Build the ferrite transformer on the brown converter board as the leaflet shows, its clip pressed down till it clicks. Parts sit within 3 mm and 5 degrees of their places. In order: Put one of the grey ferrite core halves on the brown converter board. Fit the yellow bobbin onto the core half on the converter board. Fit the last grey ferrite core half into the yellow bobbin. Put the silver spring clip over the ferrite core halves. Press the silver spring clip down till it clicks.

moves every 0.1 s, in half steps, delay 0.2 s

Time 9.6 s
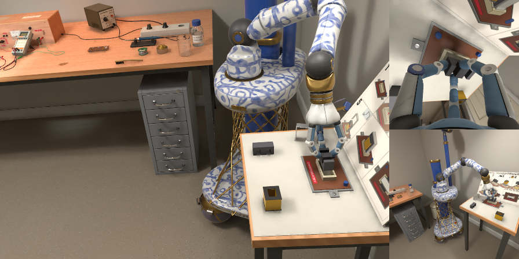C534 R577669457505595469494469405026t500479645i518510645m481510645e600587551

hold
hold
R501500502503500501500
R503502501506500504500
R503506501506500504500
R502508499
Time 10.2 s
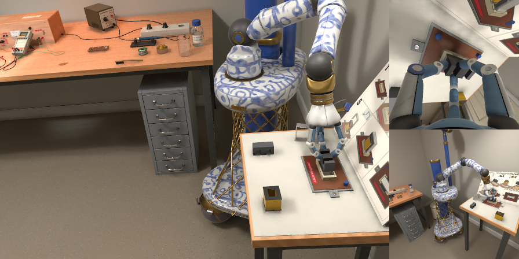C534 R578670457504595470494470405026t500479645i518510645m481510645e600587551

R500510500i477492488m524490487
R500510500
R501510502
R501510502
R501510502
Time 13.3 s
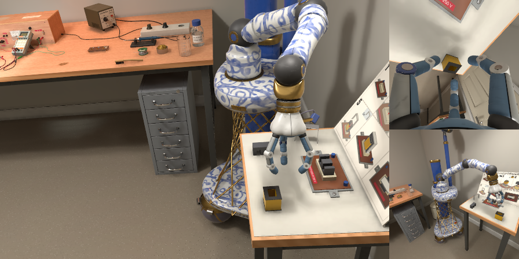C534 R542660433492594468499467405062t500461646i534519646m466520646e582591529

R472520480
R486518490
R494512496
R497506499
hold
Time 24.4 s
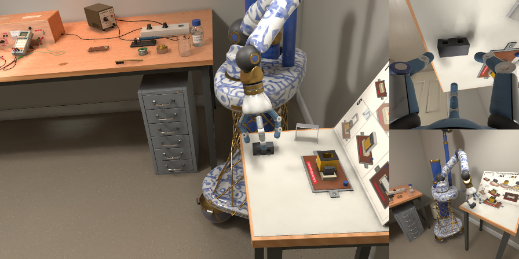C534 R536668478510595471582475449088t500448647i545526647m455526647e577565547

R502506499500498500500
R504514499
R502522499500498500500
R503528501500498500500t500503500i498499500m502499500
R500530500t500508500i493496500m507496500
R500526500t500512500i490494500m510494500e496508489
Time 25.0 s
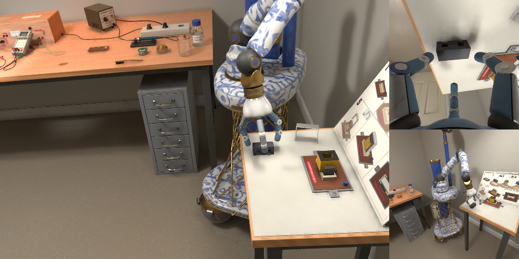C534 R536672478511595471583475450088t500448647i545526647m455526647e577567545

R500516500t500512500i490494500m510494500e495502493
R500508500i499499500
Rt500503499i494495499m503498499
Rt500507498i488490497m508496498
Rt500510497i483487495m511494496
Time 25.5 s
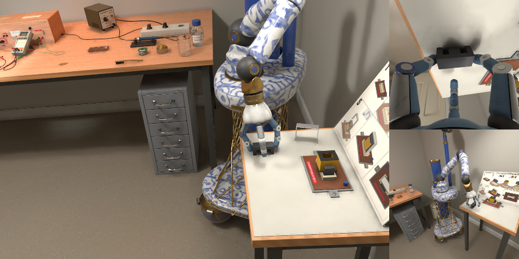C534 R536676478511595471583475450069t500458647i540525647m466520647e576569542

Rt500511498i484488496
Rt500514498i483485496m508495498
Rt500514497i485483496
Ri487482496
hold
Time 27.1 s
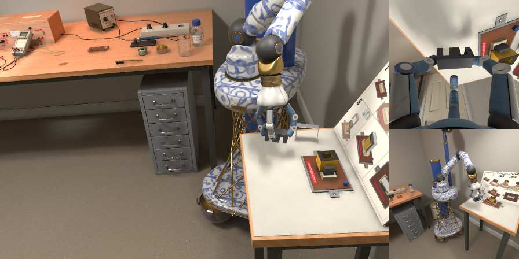C534 R545660472499595469560476424056t500458646i536525647m480512643e588569554

R545486471500554500500i487480495e547568496
R547490470500554500500
R545492471500554500500
R544496469500554500500
R544500469500554500500
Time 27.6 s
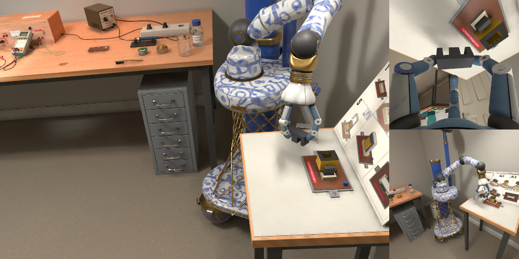C534 R557655464482595473516475404057t500458646i537524647m480512643e601585555

R543500472500554500500
R540504475500550500500e488530462
R532506478500542500500e482518462
R526508482499532498500e480506469
R519508487499526498500e481500477
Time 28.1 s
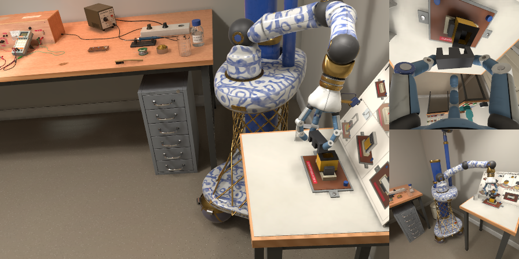C534 R568655456470594484470475408057t500458646i537524647m480512643e602598546

R514508491499518498500i488481495e486500486
R509506495499510498500
R504504499
R502502499
hold
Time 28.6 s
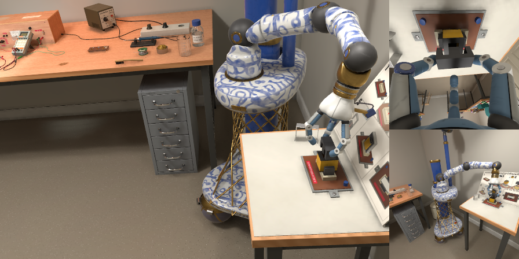C534 R573657453468594491450475417057t500458646i538523647m480512643e598600540

hold
hold
R498500501
R498504501497500499500
R498506501
R498508501
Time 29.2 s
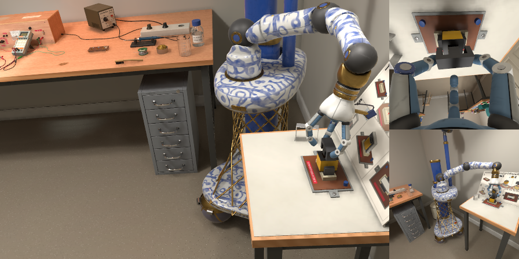C534 R573658453468594491450475417057t500458646i538523647m480512643e598600540

R498510501499500498500
R500510500
R500508500
R500510500
R500510500e500498500
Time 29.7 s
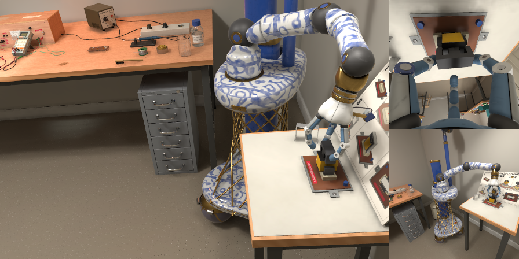C534 R573661453469594490450474417057t500458646i538523647m480512643e599600541

R500508500e498494501
R500508500e497494499
R500510500e498498501
R500508500e498496501
hold
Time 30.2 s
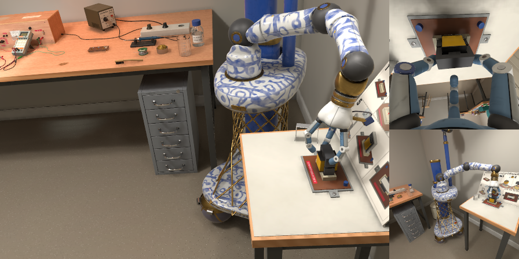C534 R573664453469594490450474417057t500458646i538523647m480512643e599600541

R499500503
hold
hold
Rt500509499i489490498
Rt500502500i498497500
Rt500499500i501500500m499500500
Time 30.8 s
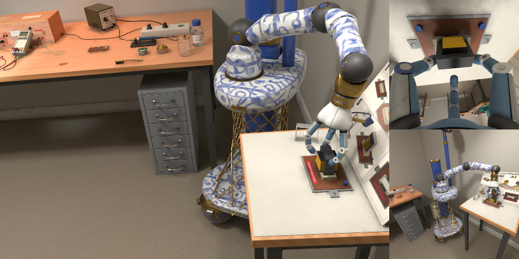C534 R573665453469595489450474417057t500458646i538523647m480512643e599600541

Rt500499500i502500500m498501500
Rt500498500i502500500
Rt500498500i502500500m497502500
Rt500493500i506502500m490506502
R500500500i506502500m483510503
Rt500496500i504501500m484510503
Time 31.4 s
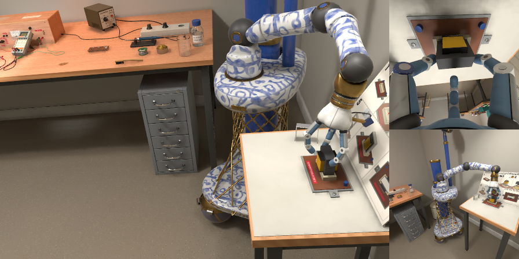C534 R573665453469595490450475417063t500455647i540525647m478513643e599600541

Rt500501500i500499500m488507502
Ri498498500
Ri497498500
hold
hold
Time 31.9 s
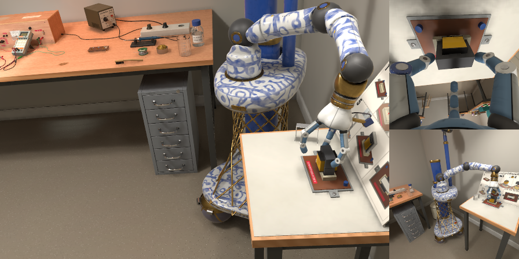C534 R573665453469595490450474417082t500451647i545526647m459523646e599600541

R500486500t500496500i503502500m496503500
R499472503500498500500t500494500i504503500m494503500
R498468513500486500500m495503500
R498472530500472500500
R499480545500458500500
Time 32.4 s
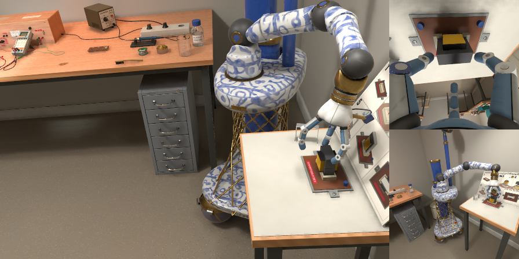C534 R573661453469595489451474416089t500447647i546527647m455526647e598598541

R498486554500448500500i501500500
R498492558500444500500
R496494559500444500500
R495496557501444502500
R497498556503444501500
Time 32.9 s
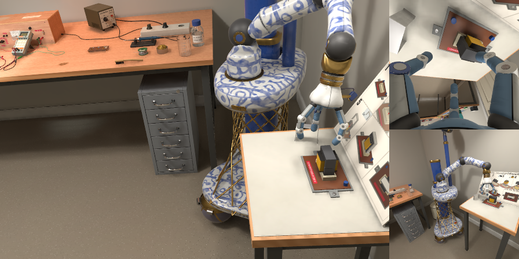C534 R572657466478595477491475404092t500445647i547527647m453527647e602584557

R497502556503444501500
R495504557502446499500
R495504551500450500500
R497506544501456502500
R498508535503466501500
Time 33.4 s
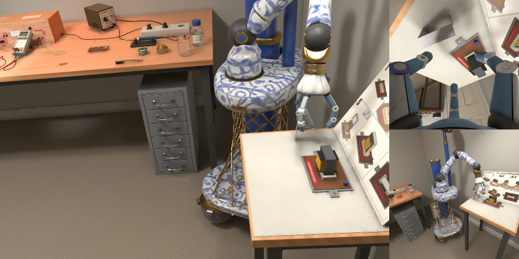C534 R572658481492595470540475412093t500445647i547527647m453527647e594566572

R499510526502476499500
R497510516500484500500
R500508511500490500500
R500506506
R499504503502498499500
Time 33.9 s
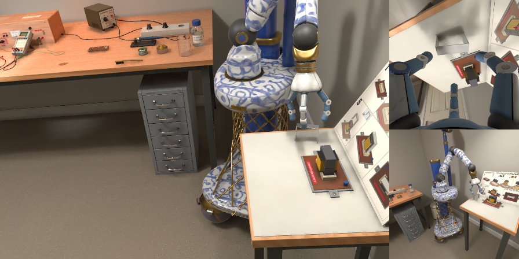C534 R572661488499595469562476425093t500445647i547527647m453527647e584556575

hold
hold
hold
R499506498500498500500
R499514498500496500500
R499522498
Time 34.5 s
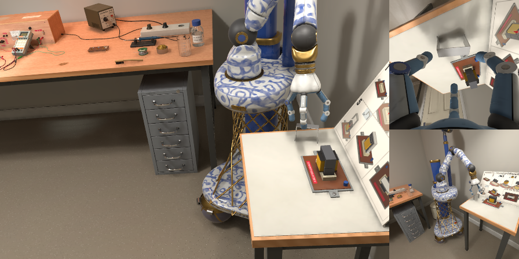C534 R572661489500595470563476426093t500445647i547527647m453527647e583556575

R500528500500498500500t500503500i498499500m502498500
R500528500t500508500i493496500m507496500
R500524500t500512500i490494500m510494500
R500516500t500511500i490494500m510495500
R500508500t500502500i497498500m503498500
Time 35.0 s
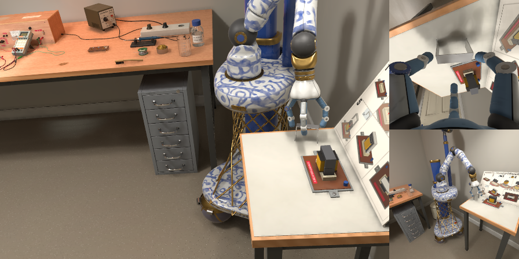C534 R572667489500595470565477427087t500448647i545526647m455526647e583557571

R500504500t500504499i494495499m504497499
Rt500507498i490492498m507496498
hold
Rt500511499i488489498m509495499
Rt500511499i489488498m506497499
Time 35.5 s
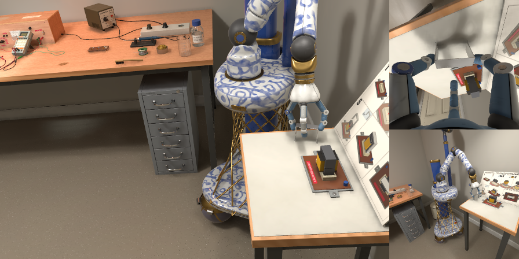C534 R572670489500595470565477427072t500454646i540525647m465520646e583558569

hold
Ri490487498
hold
hold
R499486498i491486497
R499470496498502501500
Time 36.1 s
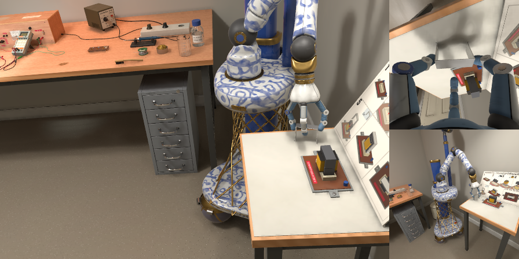C534 R572670489500595470565477427065t500455646i538526647m474515644e583558569

R501454491500510500500
R503440484500518500500
R504436469500530500500
R502440459500542500500
R502452453501548502500i492486498
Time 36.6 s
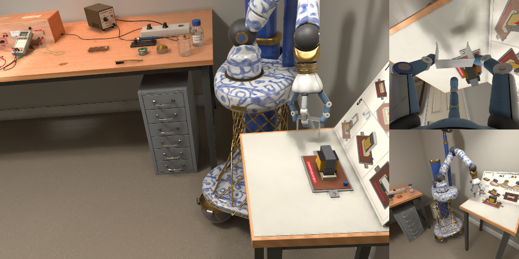C534 R572659486497595470557476421065t500455646i538525646m474515644e585557574

R503462450501550502500
R503472448500550500500
R503480448500550500500
R503484448500552500500
R503490448500552500500
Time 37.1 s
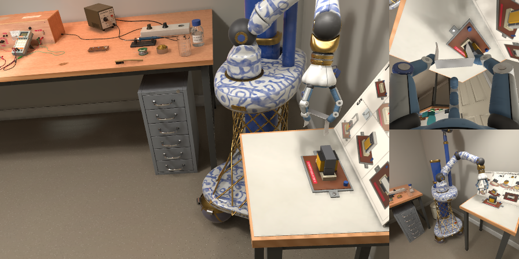C534 R572647473484595474517477404065t500455647i539525647m474515644e596569569

R502494446500550500500
R501498449500550500500
R501502455500546500500
R501504461498538501500
R499506468497530499500i492485497
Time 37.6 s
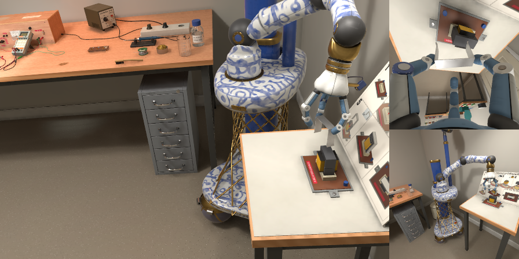C534 R572645460473595485471477407065t500454647i539525647m474515644e599584552

R500508477499524498500
R500510483500516500500
R500510489500510500500
R499506496
R500502500i489487498
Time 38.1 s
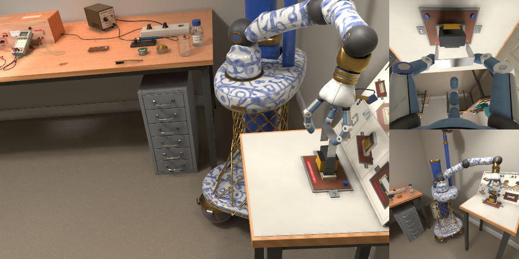C534 R572647453469595491450476417066t500454647i541524646m474515644e595592540

hold
R500500500
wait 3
R501502502497502499500
R501506502
R501510502498502501500
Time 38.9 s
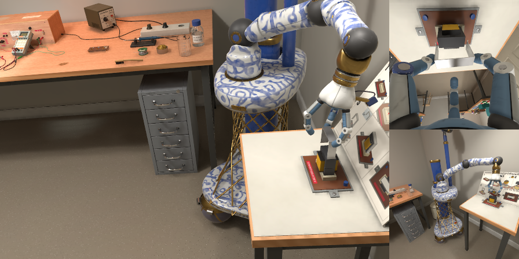C534 R572648452470595492449476417066t500454647i541524647m474515644e594593539

R500516500
R500522500
R500528500
R498530501
R498532501
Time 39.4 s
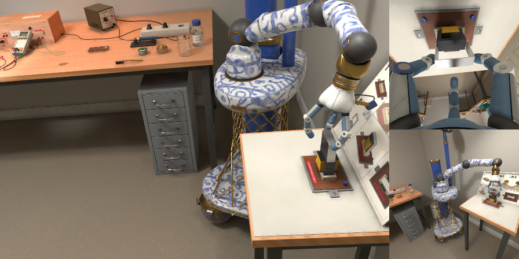C534 R572652453470595491448475418066t500454647i541524647m474515644e596594540

R500532500
R501530502
R500526500
R500520500
R500514500
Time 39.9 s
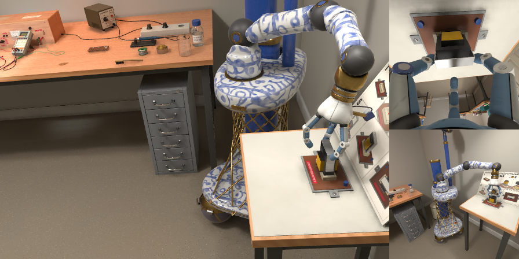C534 R572660453470595491448475418066t500454647i541524647m474515644e597598540

R500508500
R498504501
hold
hold
Rt500506499i494494499
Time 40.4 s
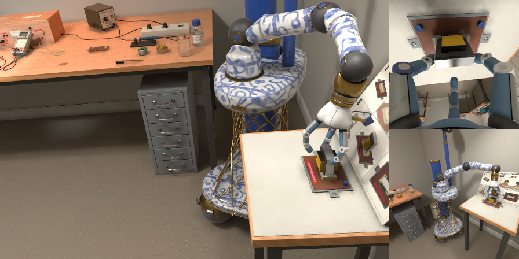C534 R573664453470595490448475418066t500454647i541524647m474515644e598599540

Rt500501500i500500501
Rt500499500i501500500m499501500
Rt500498500i501500500m498501500
Rt500498500i502500500m497502500
Rt500497500i502501500m497502500
Rt500494500i505503500m490506501
Rt500495500i504502500m486508502
Rt500499500i501501500
Ri498499500m492504501
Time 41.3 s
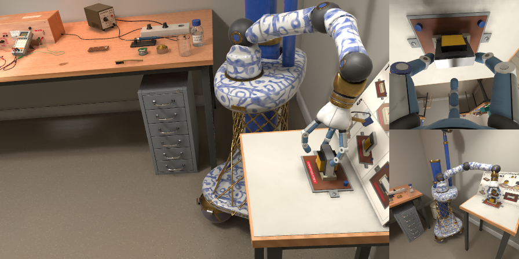C534 R572664453470595491448475418076t500450647i545526647m469518644e598599540

Rt500502500
hold
hold
hold
R500484500508500499500t500498500i501501500m497502500
R501468497515498499500t500503500i498499500m503499500
